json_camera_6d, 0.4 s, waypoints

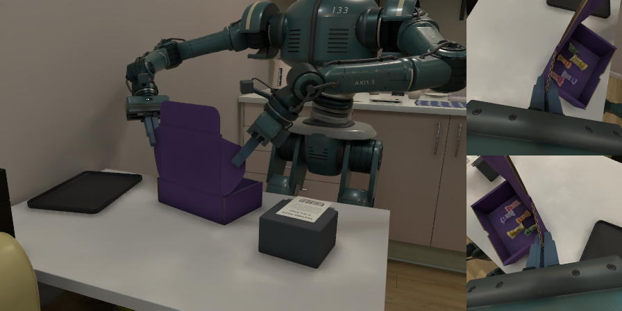R -198 -38 1000, 25 90 -35, -90 9 -42, 3. L 13 8 835, -60 72 35, 26 -24 94, 3. Base. Camera 377, 1 -97 -26
{"right": {"position": [-0.198, -0.038, 1.000], "rotation": [0.349, -0.420, -0.837, -0.902, 0.091, -0.422], "gripper": 0.003}, "left": {"position": [0.013, 0.008, 0.835], "rotation": [-0.756, -0.653, 0.041, 0.258, -0.239, 0.936], "gripper": 0.003}, "base": [0.000, 0.000, 0.000]}

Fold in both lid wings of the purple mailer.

{"right": {"position": [-0.185, -0.039, 1.004], "rotation": [0.127, -0.406, -0.905, -0.989, 0.020, -0.148], "gripper": 0.005}, "left": {"position": [0.013, 0.005, 0.846], "rotation": [-0.781, -0.593, -0.194, -0.046, -0.256, 0.966], "gripper": 0.005}, "base": [0.000, 0.000, 0.000]}
